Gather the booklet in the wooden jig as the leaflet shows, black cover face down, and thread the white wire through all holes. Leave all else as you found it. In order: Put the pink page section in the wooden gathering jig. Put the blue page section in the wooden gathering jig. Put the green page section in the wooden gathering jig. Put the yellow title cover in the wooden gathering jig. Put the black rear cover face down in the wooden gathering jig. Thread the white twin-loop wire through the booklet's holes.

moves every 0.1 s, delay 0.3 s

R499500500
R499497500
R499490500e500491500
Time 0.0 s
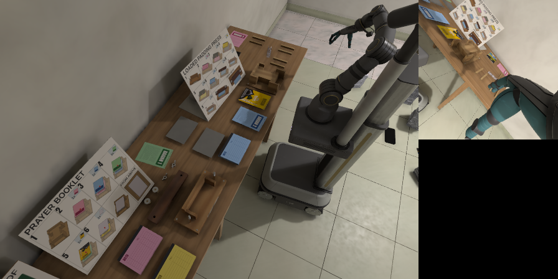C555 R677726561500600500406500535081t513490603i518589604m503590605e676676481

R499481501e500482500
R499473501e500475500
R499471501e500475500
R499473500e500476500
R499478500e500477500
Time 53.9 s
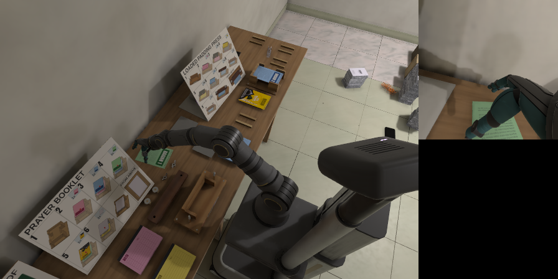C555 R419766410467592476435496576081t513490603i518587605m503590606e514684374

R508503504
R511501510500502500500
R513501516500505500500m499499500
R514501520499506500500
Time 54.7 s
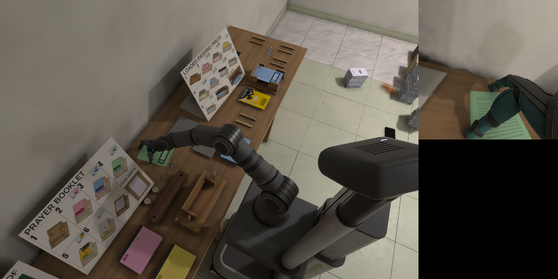C555 R424772416465591478438495579081t513489603i518587605m504590605e515686378

R517501516500506499500
R518501513499505500500
R519501509
R520501504
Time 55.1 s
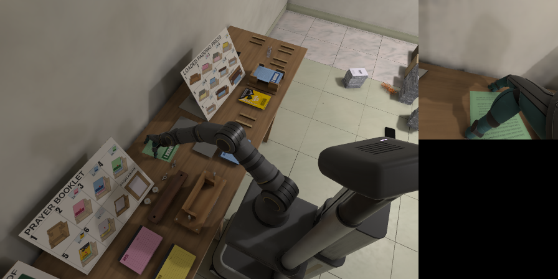C555 R429772423464591481444495583081t513489603i518587605m504590605e517685379

R519501499m498498501
R517501495
R516501495t499500500
R512501496
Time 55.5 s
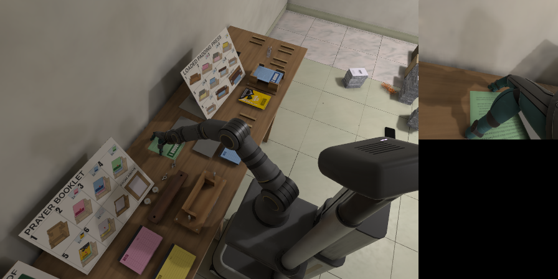C555 R436772427463591482448495585081t513489603i518587605m504590605e521683381

R508500499
R501496499m499496500
R496490499
R494478498500501500500
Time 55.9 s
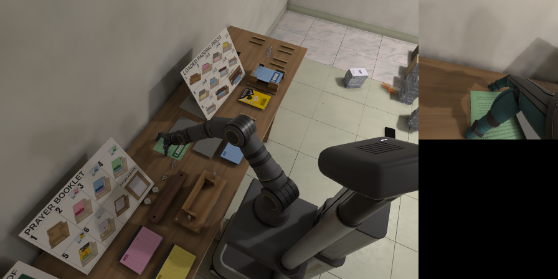C555 R442772426463591483448495585081t513489603i518587605m503591605e525680382

R494470498m501501500
R497476499m501502500
hold
hold
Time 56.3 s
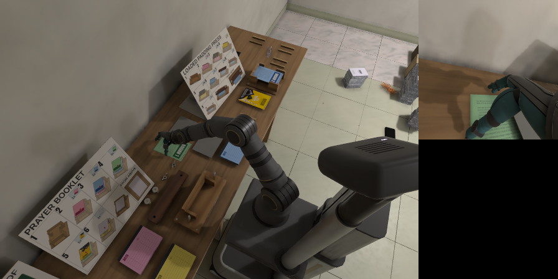C555 R441768425463591482448496585081t512489603i518587605m502587605e525678380

hold
Rt501500500
hold
hold
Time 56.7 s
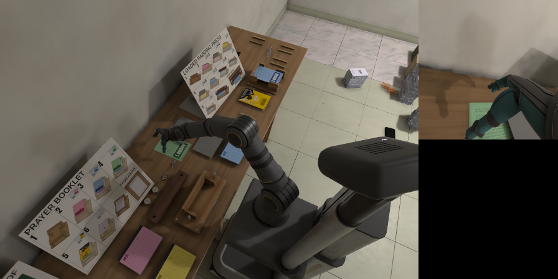C555 R441762425463591482449496586081t513489603i518587605m503589605e526675377

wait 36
R501499498499487496500t499510501i500495500m500495500
R502497497498475492500t499516501i500489500m500489500
R504494498498467491500t500515501i500490500m500488500
R504493497499465491500t500513500i500493499m500488500
R503493496500465491500t500513500i500492499m500488500
R503494496501465490500t500513500i500489500m500488500
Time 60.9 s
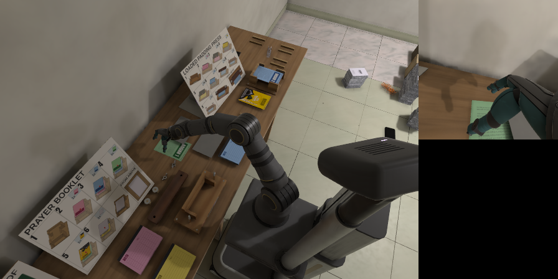C555 R441763424470593477437499578072t513498604i517581607m503584605e529676382

R503495495502465491500t500512500i500489500m500488500
R503495494503465491500t500509500i500488500m500488500
R503495493504465491500t500502500m500495500
R503495493505465491500t500502500i500494500m500495500
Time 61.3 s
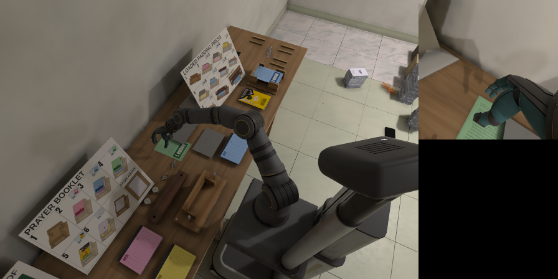C555 R443760422491595469413508548046t513512604i517571605m503570605e533684392

R503496492506466492500i500499500m500499500
R503495492507466493500t501506499i500497499m500497499
R504495491508466494500t500500499i500499500m500499500
R504495491508465495500t500503499i500496499m500498499
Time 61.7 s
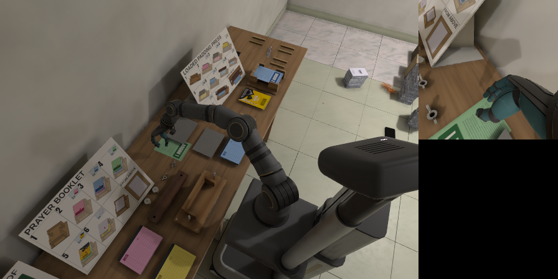C555 R445759420518596477402519500024t513521605i517557605m503558605e528692393

R505496491508465495500t500499500i500499500m500499500
R505496491509466496500t500501500
R506496491510466497500t500505499i500498499m500499500
R506495492510466499500t501509498i500495499m500497499
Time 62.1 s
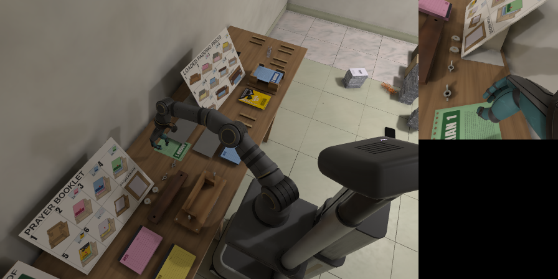C555 R447757417531595498413528461019t513524604i517555605m503556605e520698391

R507495491510465500500t500498501i500501501m500500501
R507495492509468500500m500501501
R505496495506478500500
hold
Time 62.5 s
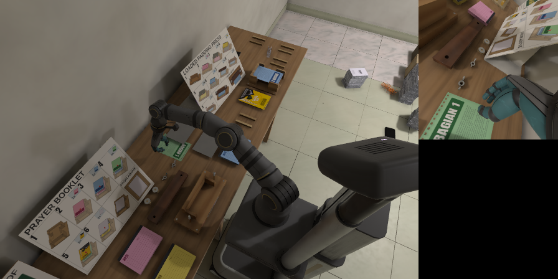C555 R449756415530592524439538431012t513528603i517552604m503554604e518696388

hold
R500500500
hold
hold
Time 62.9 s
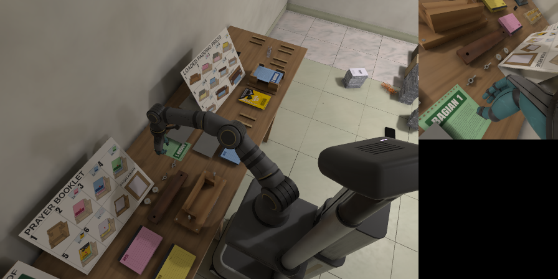C555 R450754413519590540461544419018t513524604i517555606m503555605e520691387

hold
R501514500499507501500
R503528500498515501500
R504537500498519501500
R504536502498518502500
R504528503499512501500
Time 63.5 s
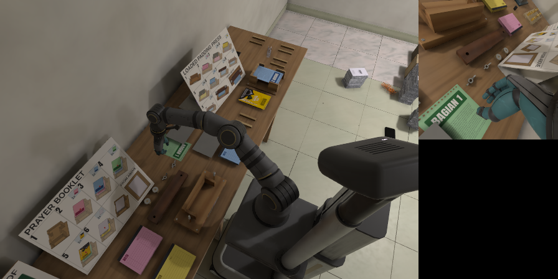C555 R450754413519590539461544419019t513524604i517555606m503555605e520692387

R504518505
R503508505
R503503505500500501500
R503500505
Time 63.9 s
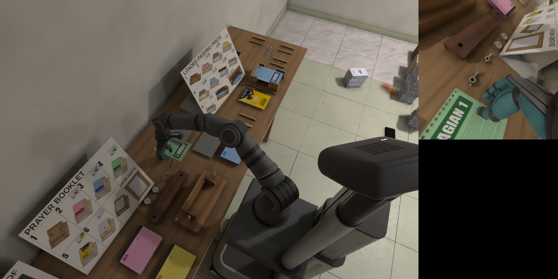C555 R452769414526591532443541429019t513524604i517555606m503555605e521694389

R503500506500500500500
R502499505
R502497504501501498500m500496499
R501495503501504497500m500495499
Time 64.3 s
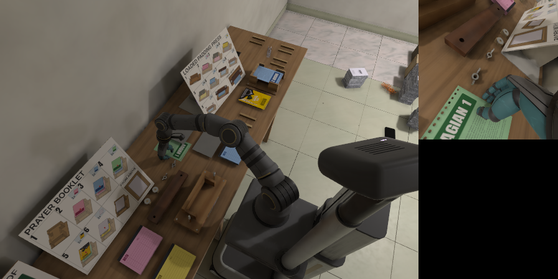C555 R453771415526591531441541430020t513524604i517554606m503557606e522694390

R501493502501508495500m500493498
R500492501501511494500m500491498
R501492502501512494500m500490497
R501493501505509497500m500489497
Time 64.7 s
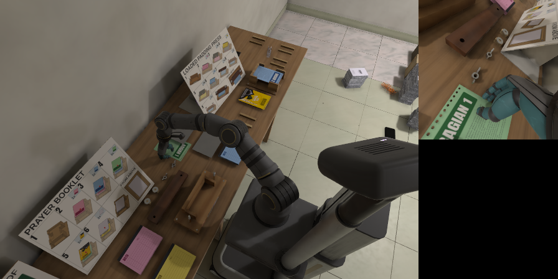C555 R453770416528591531441542431022t513523604i517555606m503561607e521695390

R502494501509505499500m500489496
R503495500512503501500m500488496
R503496500512503501500m500488496
R503496501513504501500m500488496
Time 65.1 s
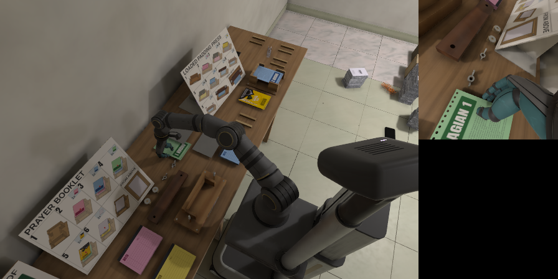C555 R453767415537589528435546440022t513523605i517555606m503560607e519694388

R503496501513504501500
R503496502512505501500m500490497
R504497502512505501500
R504498503512506501500
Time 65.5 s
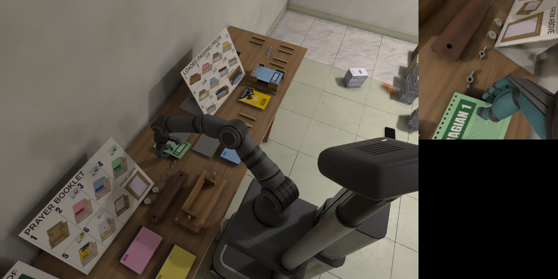C555 R452765414537584539432553449020t513523605i517555606m503556605e520687384

R504498503512506501500e500490489
R503498503511507501500m501497500
R503498503510506501500m501500502
R504499503508498503500m500502503
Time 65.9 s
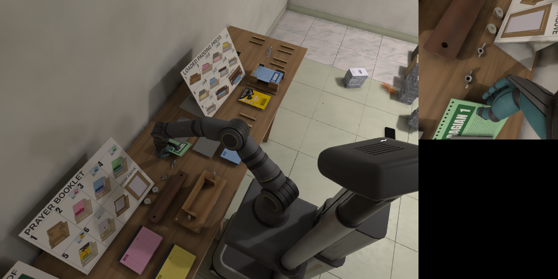C555 R452763413537579548429558460017t513523605i517555606m503551603e521681379

R506501504506488505500m500504504
R507502505505482506500m500504503
R507502506504480506500m500505503
R506502507504480506500m499505503
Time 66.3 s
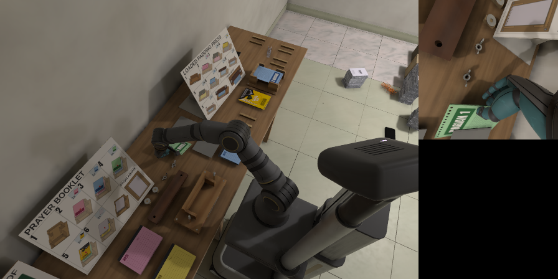C555 R453762413538573557425560473016t513523605i517555606m504548602e521678375

R506502507503480506500m499504502
R505502506503480506500
R504502505503479506500
R503501504504479507500m500498499
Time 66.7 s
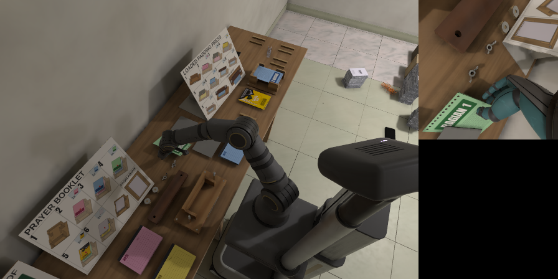C555 R454762414516572568429556458019t513523605i517555606m504555606e527673375

R502501504504479507500
R502501504504480507500m500499499
R502502504503479506500
R502502503503479506500
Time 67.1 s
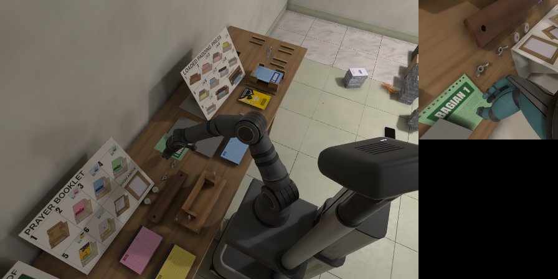C555 R454763416492569572437553442020t513523605i517555606m503556606e534671379

R501501504503482504500
R499500503503495493500
R496499502503510479500
R492498500504521468500
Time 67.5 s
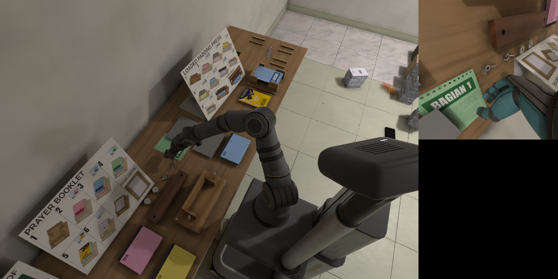C555 R454764417467564569451551429019t513523605i517555606m503555605e542674387

R492498501505525463500
R492498502506526463500
R493499502506525465500
R496499500505519474500
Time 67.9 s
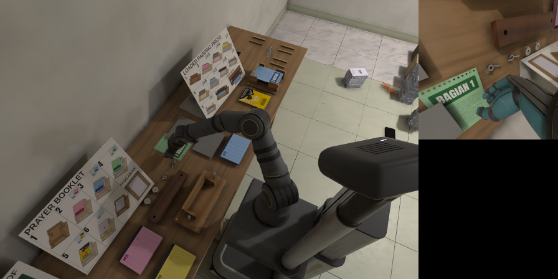C555 R454764418477566571458560431019t513523605i517555606m503555605e534675384

R499499499503510486500
hold
hold
hold
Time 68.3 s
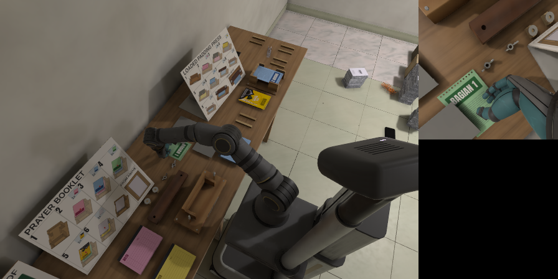C555 R453764419529560575471580447019t513523605i517555606m503555605e513691378

R499501499495503503500
R499502497490506507500
R499503496486507510500
R499504496485507510500
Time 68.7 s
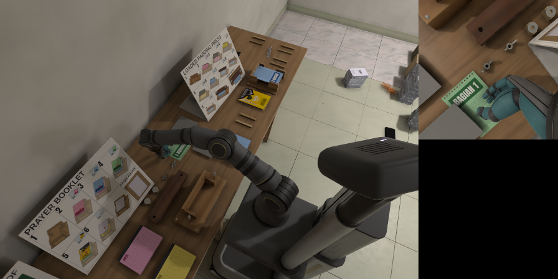C555 R453763419537556574475583450019t513523605i517555606m503555605e511693377

R499504496485507510500
R499505496485508510500
R500504496485507511500e515502519
R500504497485507510500
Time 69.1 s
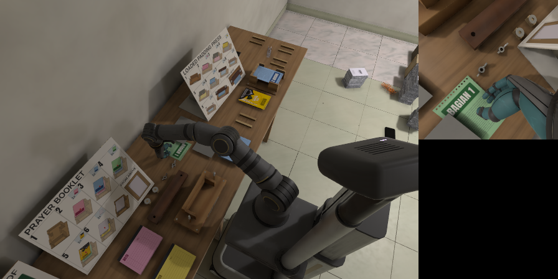C555 R452765417536570562463572441019t513523605i517555606m503555605e514693381

R500505498486507510500
R500506498487506509500
R501508500492504506500
R502509503
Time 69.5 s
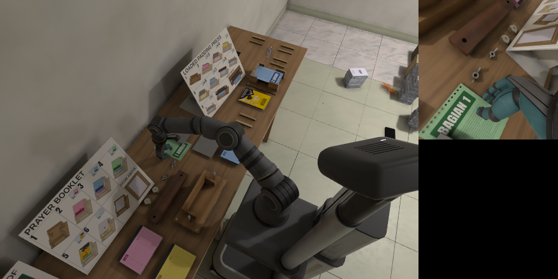C555 R452767415532583546450556434019t513523605i517555606m503555605e519694387

R502507504
R503503505
hold
R502501504
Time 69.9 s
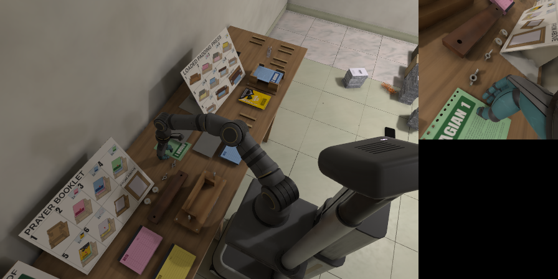C555 R452770414527591532441541431019t513523605i517555606m503555605e522695391

R502501503i500501500
R502501503
R502501503i501501500
Ri500501500m500497499
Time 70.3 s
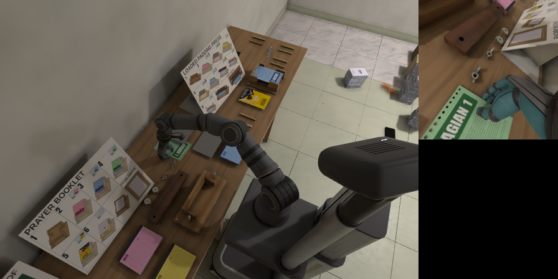C555 R453771415526591531441541431019t513523605i517554605m503556605e522696392

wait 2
R501500503500499499500m500496499
R501499503500498499500
R501498503501499499500m501495499
R501497502501502498500
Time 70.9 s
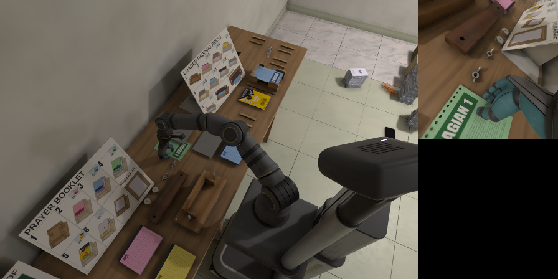C555 R453771416526591531441541430020t513523605i518555605m503557605e523696392

R501495502501506497500m500494499
R501493501501509496500m500492498
R500490501501511495500
R500489501500512495500m500490497
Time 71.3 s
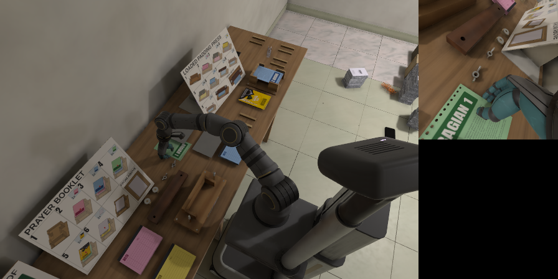C555 R453770416527591532442542430021t513523605i517556605m504558606e522696391

R499490500500509497500m500487495
Rm500485494
Rm500483493
Rm500500499
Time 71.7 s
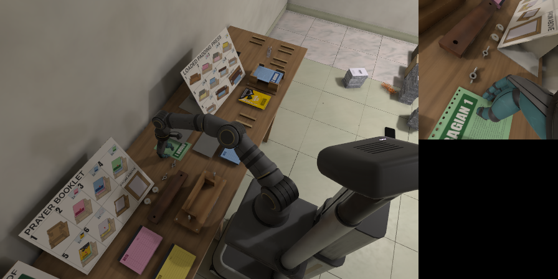C555 R453769416535589529437545437023t513523605i517556605m504562608e520697390

Rm500506502
hold
hold
R500503499497496505500
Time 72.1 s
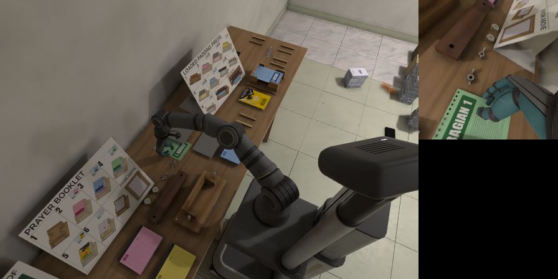C555 R453766416538588526434546441017t513523605i517556605m504549603e519697389

R500505498493492511500
R500506497491490515500i500499500
R500506497491490515500
R500508499494493510500
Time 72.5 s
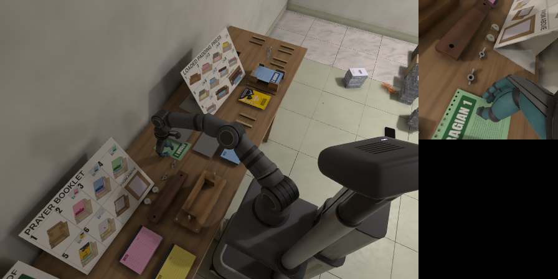C555 R453767416537589526434545439019t513523605i517556605m504555605e520696390

R501508502496496505500
R501506502
hold
Ri500501500
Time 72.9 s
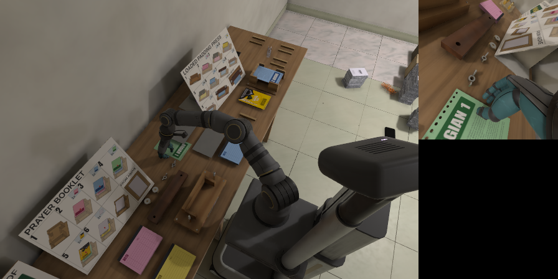C555 R452770415518596520436527428019t513523605i517555605m504555605e526697395

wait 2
R501501501
R501501502i501501500
R502501503
R502501504
R502501504i500501501
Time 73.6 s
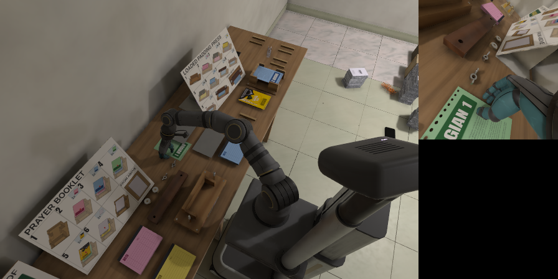C555 R452771415516597518437524426019t513523605i517555605m504555605e527698396

R502501504
hold
Rm499499500
R501501503
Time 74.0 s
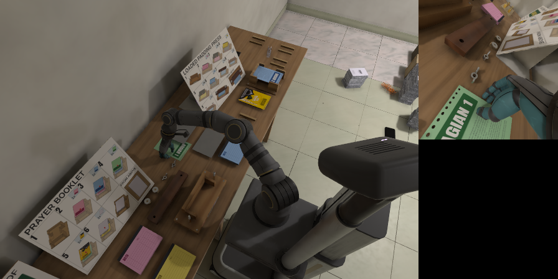C555 R453771416516597518437524426020t513523605i518555605m504555605e527699396

R501500503
Ri500499500
R501499503m500497499
R501498502501501500500
R500497502501503499500m500496499
R500495501501506497500m500495499
R499493501502508496500m500494498
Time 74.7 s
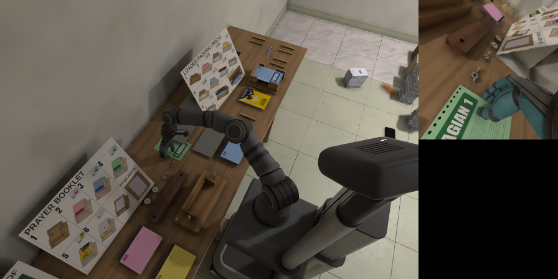C555 R453771416517597518437524426021t513523605i518555606m503557606e527699396

R498490501502510494500
R498489500503510493500m500491497
R499493500502507494500m500497499
Rm500502501
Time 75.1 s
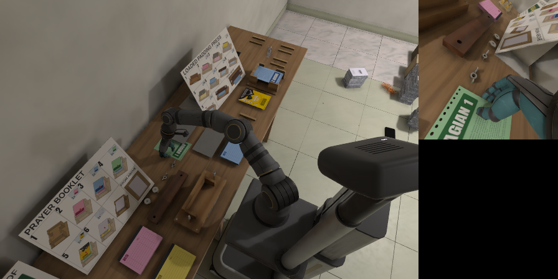C555 R453770416521596518434527430022t513523605i518555606m503560607e526697395

hold
hold
hold
R498503496500493504500
